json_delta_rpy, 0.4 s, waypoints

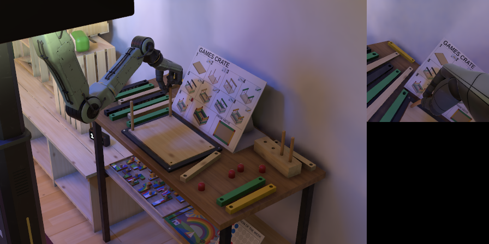R 629 126 146, 1 -3 -100, 100 -1 1, 0, tips 20 41 148, 23 60 150, 8 53 83, -13 50 74. Base. Camera -606 -1615 1289, 51 68 -52, 80 -60 0

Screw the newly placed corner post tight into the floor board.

{"arm": {"position": {"x": 0.1, "y": -4.6, "z": -1.1}, "rotation": {"roll": -0.2, "pitch": 0.1, "yaw": -0.2}, "thumb": {"thumb_x": -12.3, "thumb_y": 1.3, "thumb_z": 0.1}, "index": {"index_x": 10.0, "index_y": 6.7, "index_z": 1.4}, "middle": {"middle_x": 0.0, "middle_y": 0.0, "middle_z": -0.3}, "ring": {"ring_x": 0.0, "ring_y": 0.0, "ring_z": 0.1}}, "base": {"forward": -0.1, "left": 0.0, "turn_left": -0.1}}
